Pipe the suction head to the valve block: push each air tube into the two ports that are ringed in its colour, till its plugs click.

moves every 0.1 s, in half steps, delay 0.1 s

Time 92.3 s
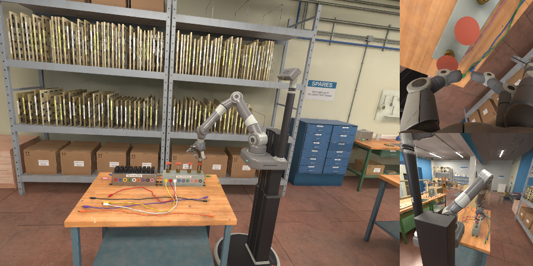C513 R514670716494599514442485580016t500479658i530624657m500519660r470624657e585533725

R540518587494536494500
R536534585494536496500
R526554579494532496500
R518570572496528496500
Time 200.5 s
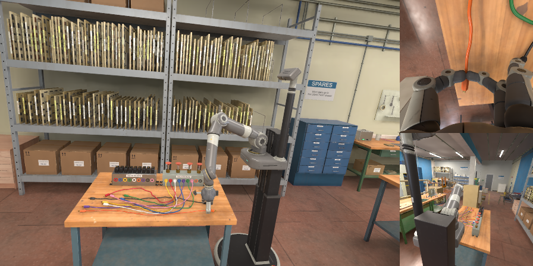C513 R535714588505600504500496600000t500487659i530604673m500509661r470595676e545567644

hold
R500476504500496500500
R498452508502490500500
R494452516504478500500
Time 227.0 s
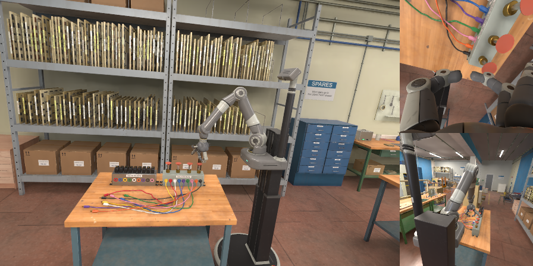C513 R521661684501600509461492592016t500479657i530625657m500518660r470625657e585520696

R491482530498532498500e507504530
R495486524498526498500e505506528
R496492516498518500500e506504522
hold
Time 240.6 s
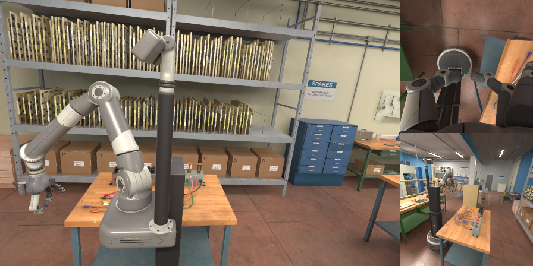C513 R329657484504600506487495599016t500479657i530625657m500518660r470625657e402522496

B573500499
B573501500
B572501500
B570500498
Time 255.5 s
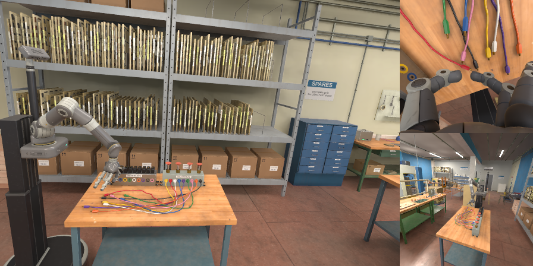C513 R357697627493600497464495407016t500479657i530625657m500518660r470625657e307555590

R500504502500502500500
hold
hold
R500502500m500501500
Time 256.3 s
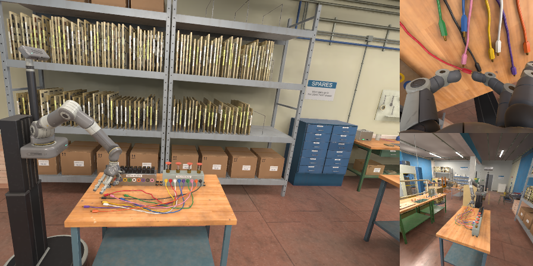C513 R357705627493600497458494409021t500477658i530625657m500522660r470625657e310560590

R502578500498510500500
R500562500500504500500
R500542500
R498528500
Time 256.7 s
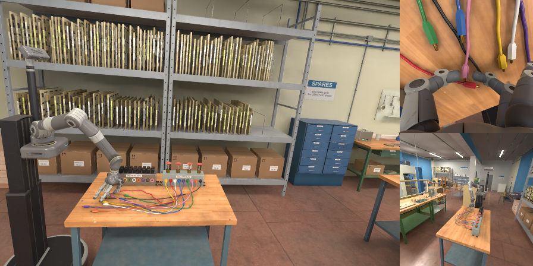C513 R357721627491600497452493412023t500476658i530625657m500522660r470625657e317571593

R500514500
R500504500
hold
Rt500505500m500495499
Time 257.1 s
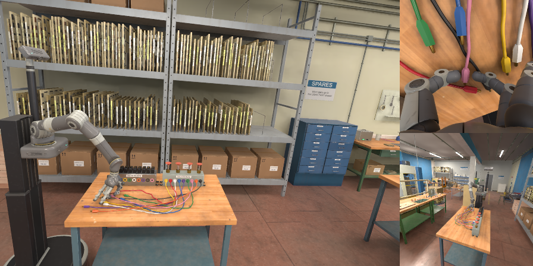C513 R357724627492600497452493412023t500476658i530625657m500522660r470625657e319574593

Rt500506500m500495500
Rm500495500
R500500500t500504500m500495500
Rt500503500m500495500
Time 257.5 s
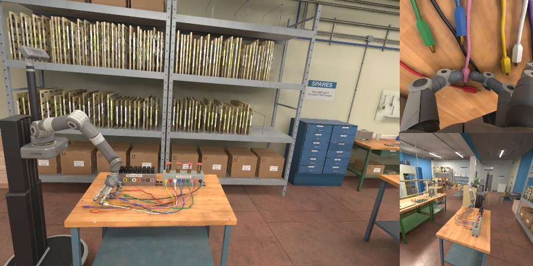C513 R357724627492600497452493412013t500481658i530625657m500517660r470625657e319574593

Rt500503500m500495500
Rt500499500m500499500
Rt500501498i500498501m500495497r500498501
R500502500i500497503r500497503
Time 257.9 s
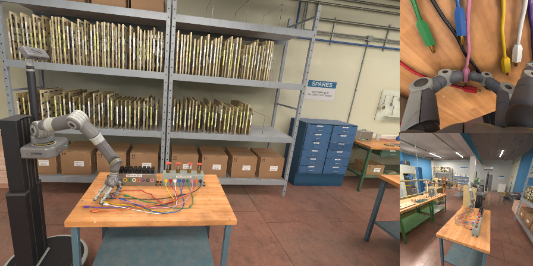C513 R357724627492600497452493412009t500482658i530625657m500514661r470624657e318574593

Rt500503498i500497503m500495497r500495504
Ri500495504m500496498r500495504
Ri500498502r500498502
Rt500503499
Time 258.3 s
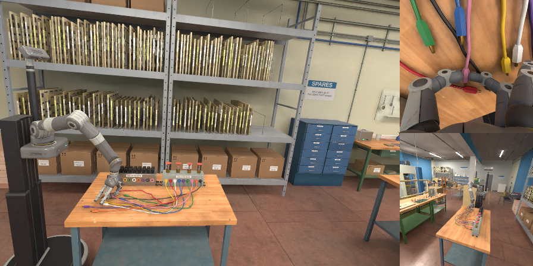C513 R357724627492600497452493412008t500482657i530618663m500513660r470615665e319574593

hold
R498496502
R490484510
R479472519500502500500
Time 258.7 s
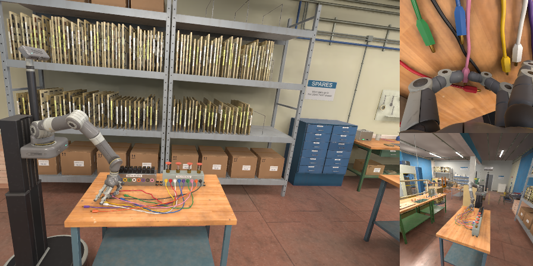C513 R357723627492600497452493412008t500482657i530620661m500513660r470619662e318574593

R467474531
R457482541500502500500
R455492545500502500500
R457500541498504500500
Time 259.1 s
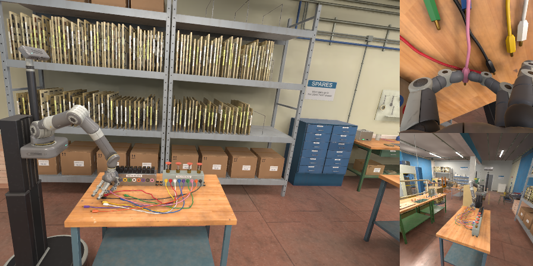C513 R349718635493600497451494413008t500482657i530620661m500513660r470619662e317567597

R459510537
R467518531t500503499i500499501m500495498r500500499
R482524518t500504499m500494498r500499500
R494524506t500503499m500495498e510522498
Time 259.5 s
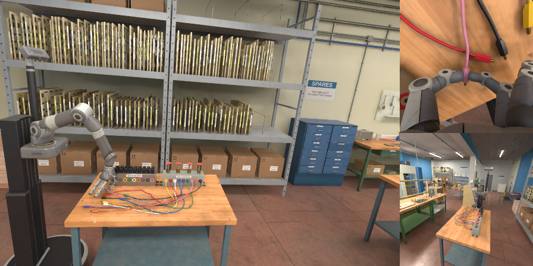C513 R341721642492600496449493414007t500482657i530620661m500513660r470618663e320565606

R498516500502502500500t500501499m500498499r500503498e506518494
Rt500499500i500501499m500501500
R500500500500500500500t500497500m500503500
Rt500496500m500504500r500504497
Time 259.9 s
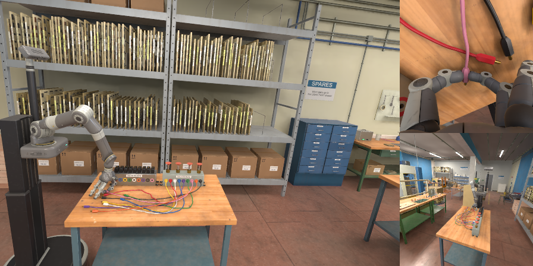C513 R341724643492600497449494414008t500482657i530619662m500514660r470616664e321567606

Rt500495501m500505500
Rt500494500i500504496m500506500r500504496
Rt500497500i500505495r500505496
Ri500505496m500503500r500505496
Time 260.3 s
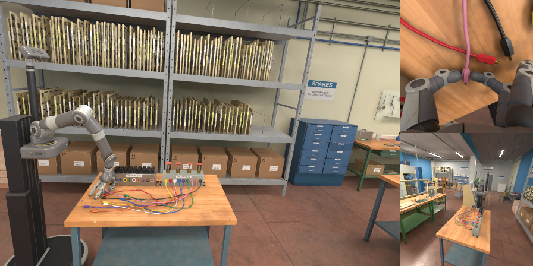C513 R341724643492600497449493414020t500477658i530618663m500520660r470620661e321568606

Ri500503497
Ri500505496r500501499
Ri500505496r500501499
R500496500i500505496r500502498
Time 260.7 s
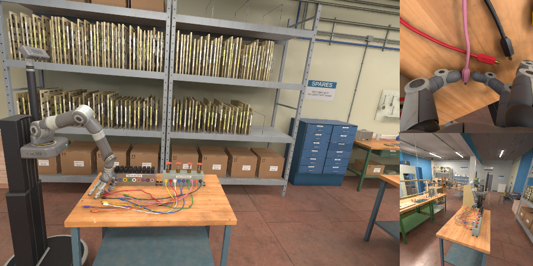C513 R341724643492600497449493414022t500476657i530619662m500522660r470623659e321568606

R500478500i500504496
R500454500500498500500t500503500m500497500
R500432500502492500500t500503499i500501499m500496498r500501499
R498424500502488500500t500503500i500503497m500497500r500502498
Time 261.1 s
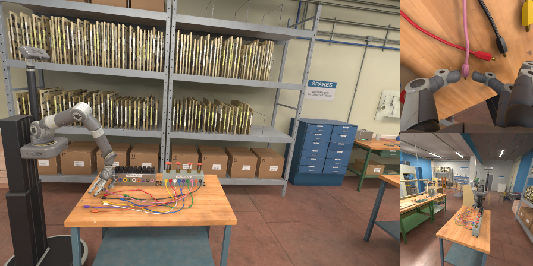C513 R341717643493600497450494414020t500477657i530621660m500520660r470622659e319563605

R498434500502486500500t500502499i500502498m500496498r500501499
R500454500502488500500t500501501i500504497m500500501r500503497
R500478500t500501500i500503497m500497499r500502498
Rt500499501i500504496m500501501r500504497
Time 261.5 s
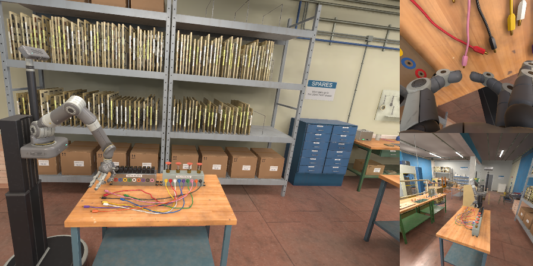C513 R341704642494600497458495409015t500479657i530622659m500517659r470621660e312553601

Rt500500501i500502498r500505496
Rm500502501r500503497
R500502500t500497500m500505501
R496518502498504500500r500501499
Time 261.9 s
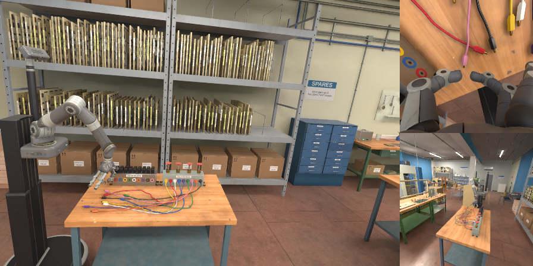C513 R341704643493600498458495409016t500479658i530625657m500518660r470623658e311553601

R492536504498508500500r500504497
R492556506498510502500
R492566504498512502500r500502498
R494558502
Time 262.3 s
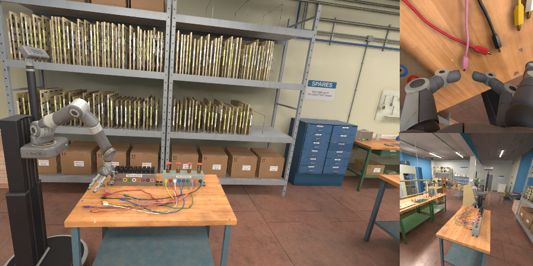C513 R339714643492600497452493412022t500476658i530625657m500522660r470625657e315558604

R498544502
R498532500
R500522500e508518498
R500510498
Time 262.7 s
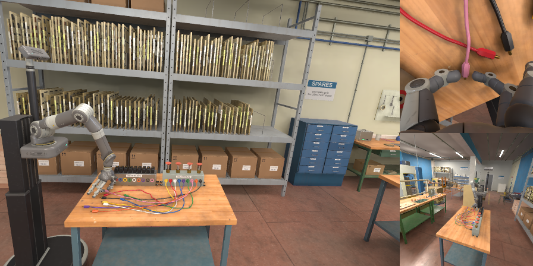C513 R339723644492600497451493413023t500476658i530625657m500522660r470625656e321566607

hold
R500500500
Rt500504500m500495500
Rt500505500
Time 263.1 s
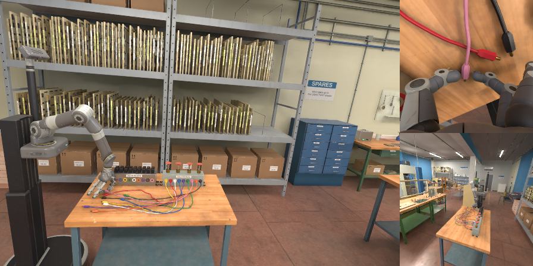C513 R339724643492600497451493413023t500476658i530625657m500522660r470625656e321567607

Rt500505500m500495500
Rt500504500m500495500
Rt500503500m500495500
Rt500503500m500495500
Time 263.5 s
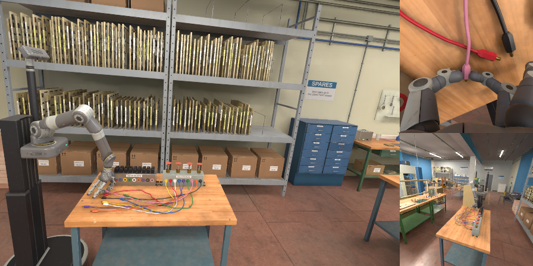C513 R339724643492600497451493413011t500481658i530625657m500516660r470625656e321567607

Rt500501499m500496498r500499501
Rt500501498i500496503m500495497r500496504
R500502502t500503498i500495505m500494497r500495505
Ri500494505
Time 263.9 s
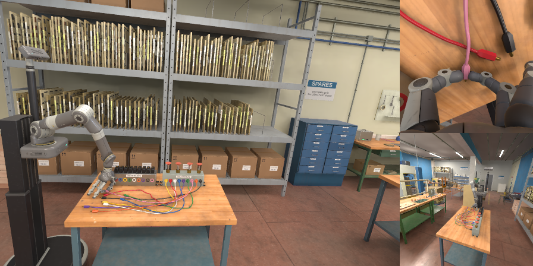C513 R339724643492600497451493413009t500481658i530622659m500514660r470623658e321567607

Rr500498502
hold
Ri500498501
hold
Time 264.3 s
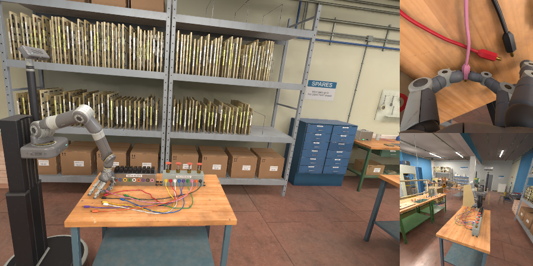C513 R339724644492600497451493413008t500482658i530617663m500514660r470620661e321567607

R498496500
R490480498500498500500
R478468495500494500500
R468482495500488500500
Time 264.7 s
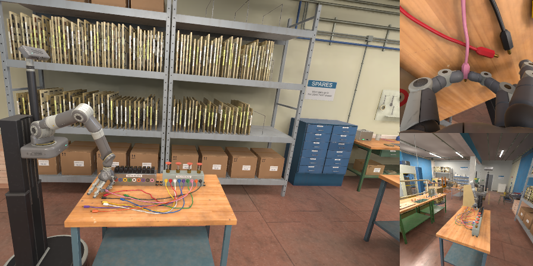C513 R338721643492600497452493413007t500482658i530616663m500513660r470620661e320565607

R464504495500486500500t500504498i500500501m500494497r500499500
R478520497500490500500i500499502r500499501
R490526498m500495497
R498518500t500501499i500499500m500498499
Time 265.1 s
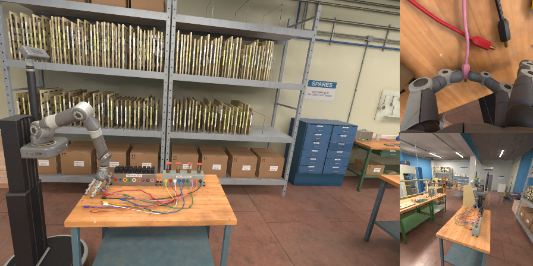C513 R332723642493600496459493409007t500482658i530617664m500513660r470620661e320563608

Rt500499500m500501500r500501500
Rt500497500i500498500m500502500
Rt500496500i500504496m500504500
Rt500495501i500506495m500505500
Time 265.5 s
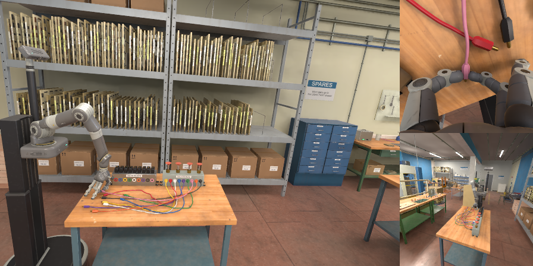C513 R332724642493600496459493409010t500481657i530610669m500514660r470620662e321565608

Rt500494500i500510492m500508500r500503498
Rt500497500i500511491m500506500r500504496
Ri500511491m500503500r500504496
hold
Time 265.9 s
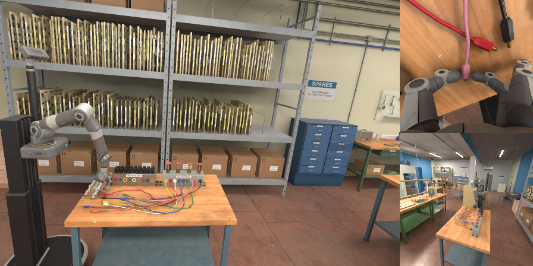C513 R332724642492600496459493409022t500476657i530614666m500522660r470622659e321565609

Rt500500501i500508493r500502498
Ri500507494
R500496500i500507494
R500476500
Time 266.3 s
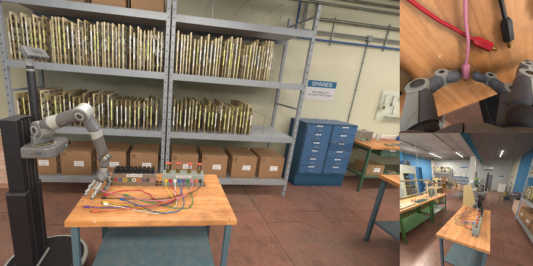C513 R332724642492600496459493409023t500476658i530619662m500522660r470624657e321565609

R500454500500498500500t500504500m500497500
R504434498500492500500t500503499i500502498m500496499r500499501
R510422494502486500500t500503500i500502498m500497500r500501500
R512434494504486500500t500503499i500500499m500495498r500498502
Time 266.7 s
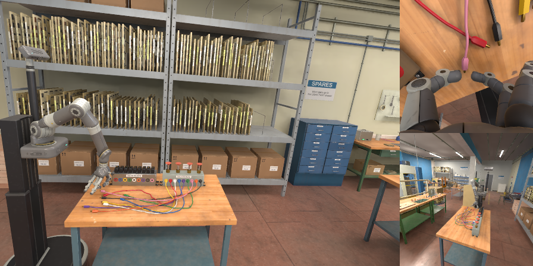C513 R332712642493600496463493407018t500478658i530623659m500519660r470624657e316557607

R510456496502490500500t500501500i500502498m500500501r500501500
R504478498t500502499i500502498m500496499r500498502
R502494500500498500500t500499500i500505496m500502501r500501499
Rt500499500
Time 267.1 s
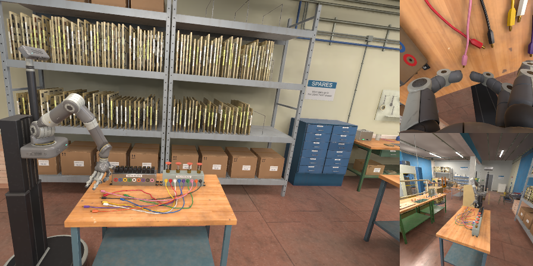C513 R334704641494600496469495405013t500480657i530621661m500516659r470624658e310550602

Rm500502501
R502502500r500503497
R510516496502498500500
R520534491
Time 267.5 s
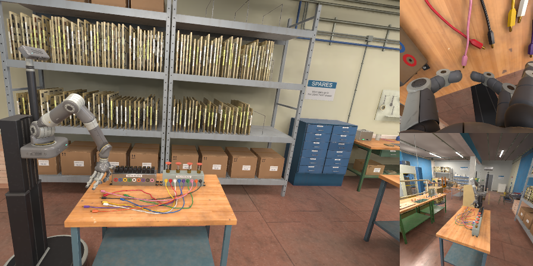C513 R334705641494600497469495405016t500479658i530625657m500518660r470623659e310550602

R526552487502496502500
R528564487e530562483
R518560490500498500500
R506548496500498498500
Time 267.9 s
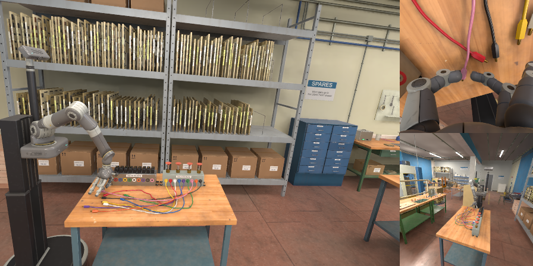C513 R340717638492600498472496404016t500479658i530625657m500519660r470622659e315561599

R500534502
R500524502
R500512500
hold
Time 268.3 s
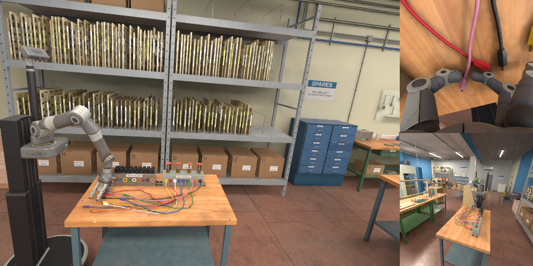C513 R340724639493600498472496404016t500479658i530625657m500519660r470622659e319568600

hold
Rt500504500m500496500r500502498
Rt500505500m500495500
R500502500m500495500
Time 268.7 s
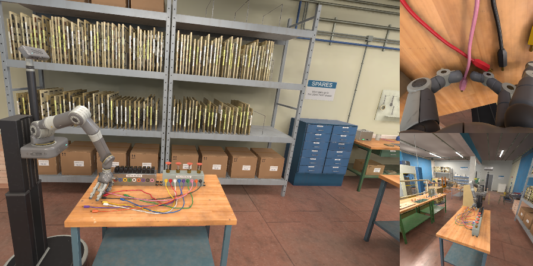C513 R340724638493600498472496404013t500481658i530625657m500517660r470622660e319568600

Rt500504500m500495500
R500500500t500503500m500495500
Rt500503500m500495500
Rt500504500m500494499
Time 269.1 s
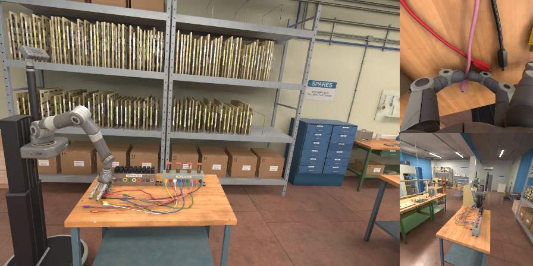C513 R340724638493600498472496404004t500484658i530625657m500512661r470621660e319568600

Rt500505500m500494499
Rt500502498i500499501m500494497
Rt500508495i500496503m500485491r500500499
Rt500514491i500493506m500477484r500496503
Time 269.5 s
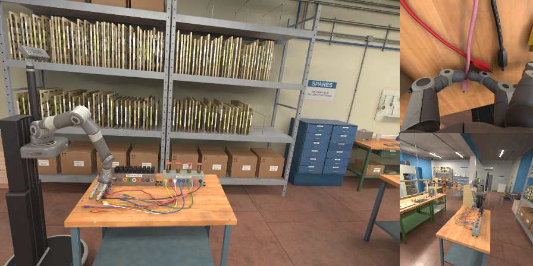C513 R340724638493600498472496404002t500485659i530625657m500510662r470621660e319568600

Rt500515490i500493506m500475483r500493505
Ri500492506m500477484r500494504
Rt500513492i500492506m500480486r500496503
Rt500509495i500492506m500485491r500498501
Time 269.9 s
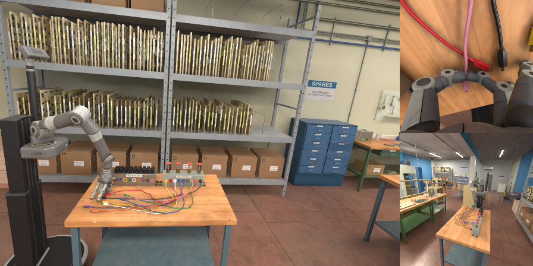C513 R340724638493600498472496404000t500487657i530615665m500507660r470608670e319568600

Rt500506497i500492505m500489494r500499501
R500496500i500492505
R500480502t500508496i500492505m500488493r500501499
R500462502t500509495i500492505m500485491
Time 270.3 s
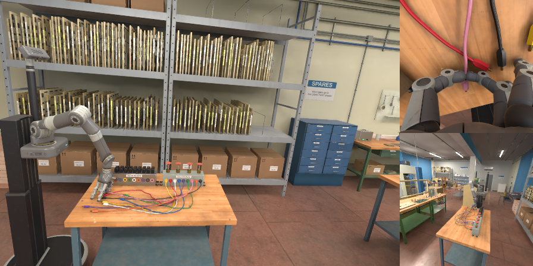C513 R340723638493600497472495404000t500487658i530607670m500507660r470606672e319568600

R500456500t500508495i500493504m500488492
R500460498t500507496i500496502m500489493
R500478498
Ri500498501
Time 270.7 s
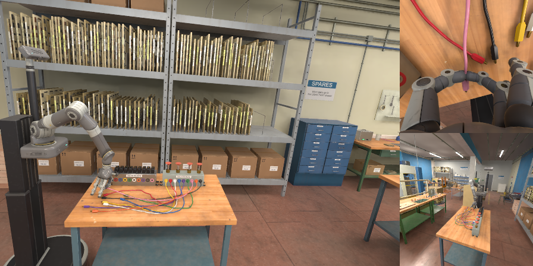C513 R340714638494600498472496404000t500487658i530600675m500508660r470602674e315561599

R500500500i500498501m500488493
Rt500508496
Rm500487492
R502486498500502500500t500508495i500499500
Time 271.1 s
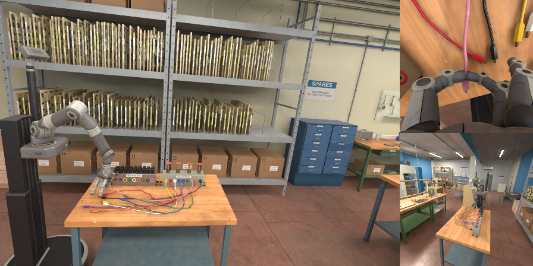C513 R340714638493600498472496404000t500487658i530598675m500507660r470602674e315561599

R508462496500504500500t500509495m500486491
R526444487502512500500i500499500
R551436477506520500500i500497501m500485491
R569434466506526498500t500510494m500484490
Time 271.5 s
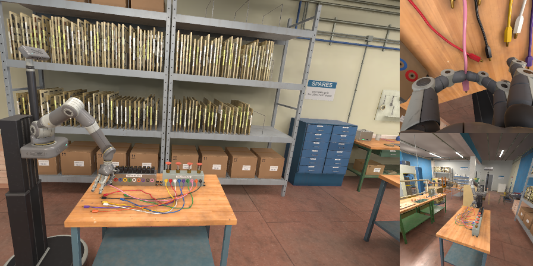C513 R344705636494600499466497406000t500487658i530597676m500508660r470602674e311556597

R573436464506530498500t500511493m500482488
R575438464508532498500t500513492m500480486
R575440464508530498500t500514491m500478484
R579444466506532496500m500477484e487506474
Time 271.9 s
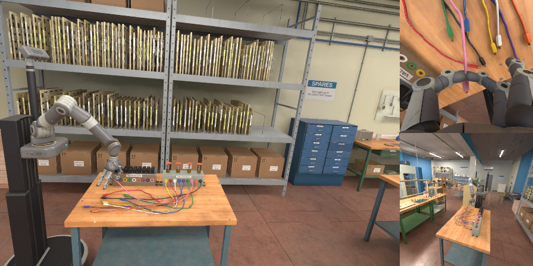C513 R361691629496600506445502416000t500487658i530594676m500507660r470602674e304552589

R583450470506534496500t500514491e493520470
R585462480506534496500e503534468
R586474486506534494500e513542476
R588492498506534494500e524552489
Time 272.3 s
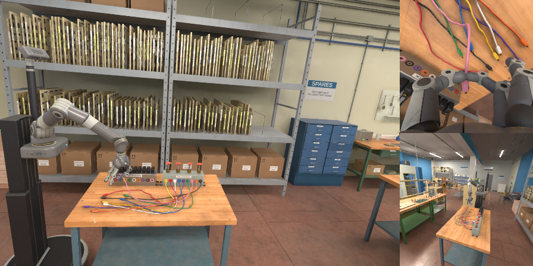C513 R379681623500599511426507433000t500488657i530594676m500507660r470602674e303556583

R590508510504534494500e536552507
R589526522504534492500
R585542532502532492500
R579554540502528492500e547564535
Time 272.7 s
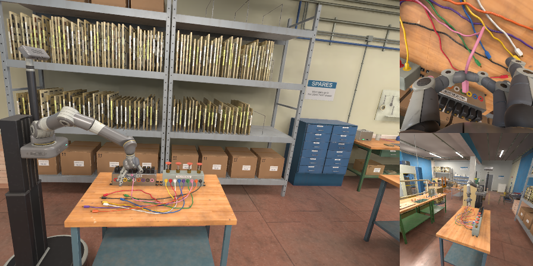C513 R399684626507599514412513455000t500488657i530594676m500507660r470602674e311568584

R573558544502526492500e545570535
R569562546502526492500
R565562552500524492500
R552560563500522492500
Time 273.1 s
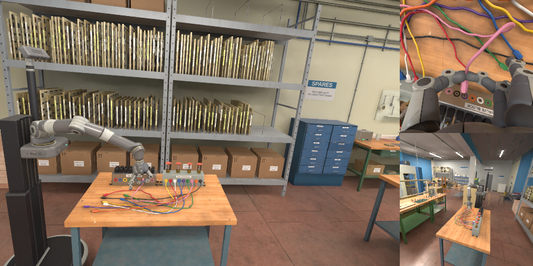C513 R415697635513598514405517474000t500488657i530594676m500507660r470602674e321583593

R538558573500518492500
R522550573500512494500
R506540570500508496500
R498530562500504496500
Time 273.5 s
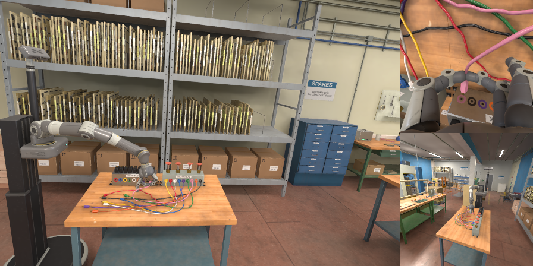C513 R422708650518598512403520486000t500488657i530594676m500507660r470602674e329593608

R495524548500502498500
R495514530500502498500t500512493m500480487
R498506512t500509495i500498501m500485491r500504497
Rt500506497i500497501m500489494
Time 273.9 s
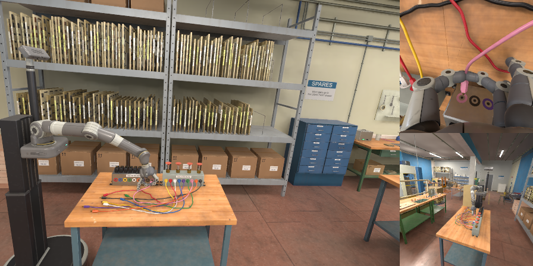C513 R422713659520597512403521488000t500488657i530594676m500507660r470602674e331596615

Ri500499500r500505497
Rt500507496
Ri500502499r500506496
R500500504498498500500r500504497
